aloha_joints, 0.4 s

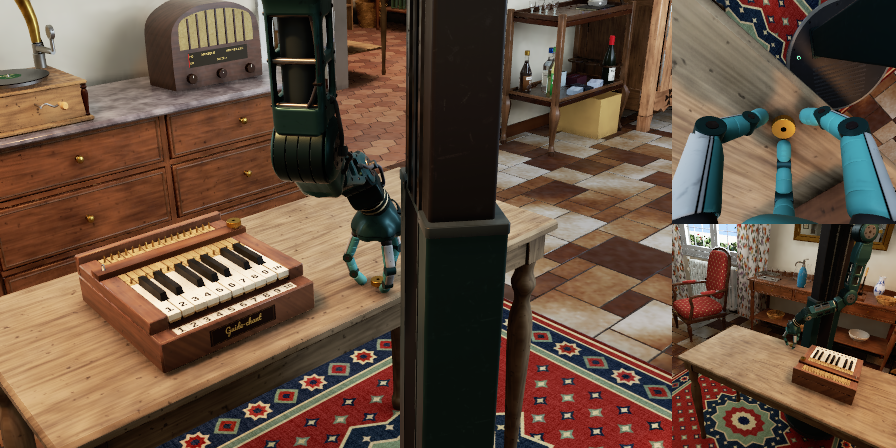R joints 109 -5 75 -27 -37 -138, -48 -279 16, 1 0 -100, 70 72 1, 42, tips 0 -29 152, 25 15 153, -25 15 153. Torso joints 835. Base. Camera 93 971 680, -5 -92 -40, -100 6 -3
[1.907, -0.082, 1.316, -0.463, -0.641, -2.417, 0.28, 0.000, -0.029, 0.152, 0.025, 0.015, 0.153, -0.025, 0.015, 0.153, 0.835, 0.000, 0.000, 0.000]

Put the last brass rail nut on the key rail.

[1.906, -0.082, 1.317, -0.463, -0.642, -2.417, 0.17, 0.000, -0.020, 0.153, 0.017, 0.010, 0.153, -0.017, 0.010, 0.153, 0.835, 0.000, 0.000, 0.000]
